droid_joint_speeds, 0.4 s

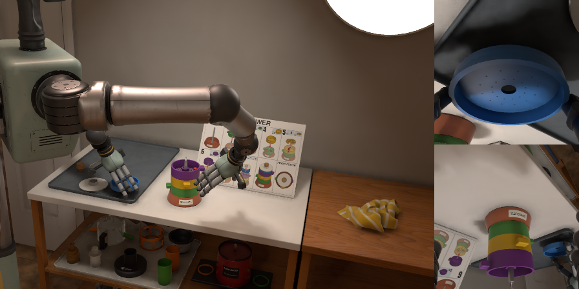R joints 96 30 -125 80 -30 30 -32, 605 -84 168, -4 54 -84, -100 -7 0, 126, tips 0 -75 145, 23 74 147, 0 74 147, -23 74 147. L joints 71 65 -122 125 -23 -48 26, 405 268 51, 42 -4 -91, 11 99 0, 103, tips 0 63 146, 23 -94 136, 0 -58 147, -23 -93 137. Torso joints 844. Base. Camera -217 -1292 937, 51 76 -39, 84 -53 6

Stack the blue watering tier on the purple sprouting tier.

[0.00, -0.01, 0.00, -0.01, 0.00, 0.01, 0.00, 0.00, 0.000, 0.000, 0.000, 0.000, 0.000, 0.000, 0.000, 0.000, 0.000, 0.000, 0.000, 0.000, 0.44, -0.18, 0.23, 0.19, -0.99, 0.15, 0.91, 0.30, 0.000, 0.000, 0.000, 0.000, 0.014, 0.007, 0.000, 0.004, 0.002, 0.000, 0.013, 0.009, 0.001, 0.000, 0.000, 0.000]
